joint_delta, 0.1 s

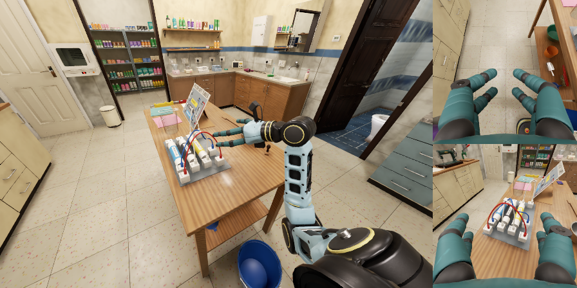R joints 19 22 26 135 52 -93 83, 498 -300 310, 87 32 -37, 34 -94 0, 112, tips 18 -66 131, 19 66 131, -19 66 131, -19 -66 131. L joints 107 81 -84 111 -101 74 -59, 541 377 311, 67 0 -74, 0 -100 -1, 25, tips 19 21 131, 19 -20 131, -19 -21 131, -19 20 131. Torso joints 654. Base. Head -29 35. Camera 130 -42 572, 72 -39 -58, -48 -88 0

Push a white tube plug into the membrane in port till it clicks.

R501500498500499500501500t500501500i500500499r500500500 L500500500499500499499501t500500500i500500500m500500500r500500500 B501502499 E501500
